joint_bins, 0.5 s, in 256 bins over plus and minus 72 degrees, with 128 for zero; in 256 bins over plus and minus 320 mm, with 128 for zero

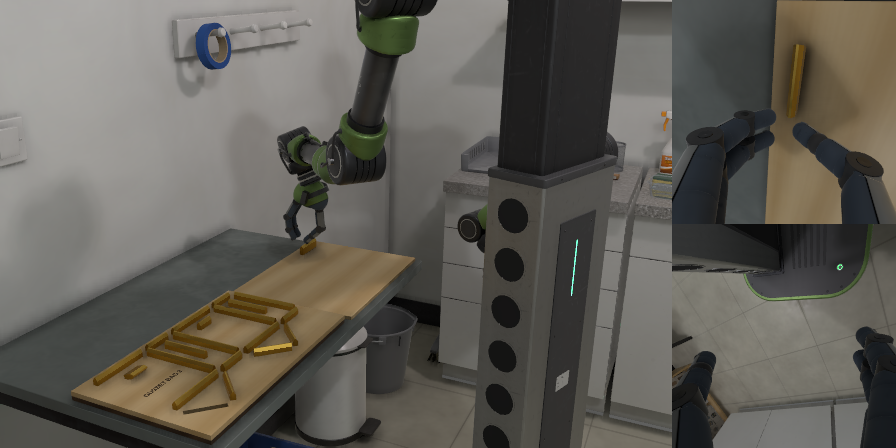R joints 0 -28 84 0 -113 0, 72 -222 714, -28 0 -96, 96 0 -28, 126, tips 0 -75 146, 12 74 147, -12 74 147. L joints -19 19 71 16 -109 42, 542 54 864, 24 10 -97, -91 -33 -25, 16, tips 0 17 145, 12 -16 146, -12 -16 146. Torso joints 736. Base. Camera -803 1182 1484, 70 -64 -32, -68 -73 -1

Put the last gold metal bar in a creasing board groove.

128 128 128 128 128 128 255 128 128 128 128 128 128 128 128 128 127 135 116 132 130 128 32 128 128 128 128 128 128 128 128 128 128 128 128 128
